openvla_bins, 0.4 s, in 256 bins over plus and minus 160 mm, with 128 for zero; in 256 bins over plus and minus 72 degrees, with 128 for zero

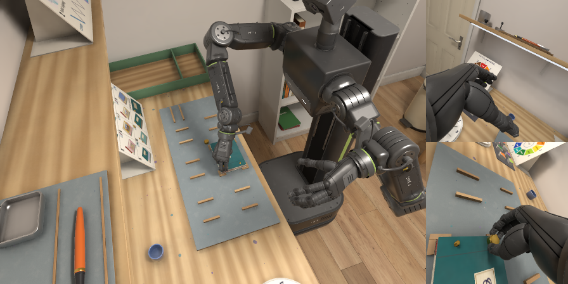R 51 91 1100, 7 63 77, -34 74 -57, 13, tips 11 27 104, 20 52 105, 4 53 105, -8 35 48, -18 35 43. L 185 78 619, -82 6 57, 39 -67 63, 81, tips 13 10 103, 18 -89 104, 3 -90 105, -11 -90 102, -24 -88 86. Base. Camera 946, -7 -64 -76

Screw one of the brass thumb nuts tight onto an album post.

128 128 127 133 177 186 0 129 130 127 128 126 127 128 127 127 127 129 127 128 128 128 128 128 128 128 128 128 255 128 128 128 128 128 128 128 128 128 128 128 128 128 128 128 128 128 128
